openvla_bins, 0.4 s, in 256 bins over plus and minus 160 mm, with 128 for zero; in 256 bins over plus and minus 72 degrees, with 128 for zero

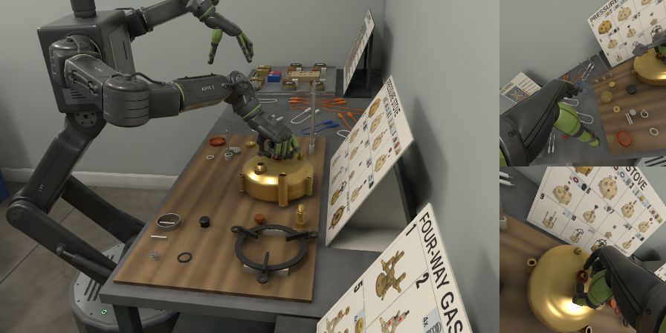R 73 -16 1128, 5 88 46, 93 12 -34, 18, tips 17 23 107, 17 69 108, 6 44 68, -10 42 61, -22 40 55. L -60 -324 1297, 5 88 46, -100 5 2, 96, tips 15 12 123, 21 -106 124, 4 -106 125, -13 -107 122, -28 -104 102. Base. Camera 601, -5 -88 -46

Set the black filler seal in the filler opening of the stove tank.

127 125 126 128 128 128 56 129 129 128 128 128 128 128 128 132 128 127 130 128 128 130 128 128 128 128 128 128 255 128 128 128 128 128 128 128 128 128 128 128 128 128 128 128 128 128 128
